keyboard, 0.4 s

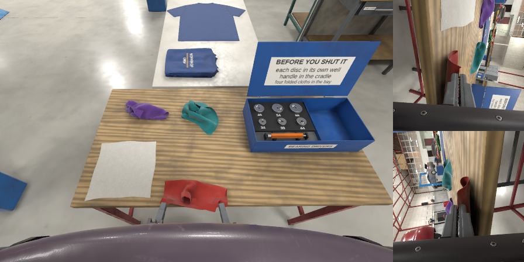R 94 708 136, -15 19 97, 3 98 -19, 2. L -120 695 136, 12 34 93, 4 -94 34, 2. Base. Head 0 56. Camera 749, 0 83 56, 100 0 0

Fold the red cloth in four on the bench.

R> d1 r40 w27 k6 e1 z2 L> r34 w27 k3 q1 j1 x1
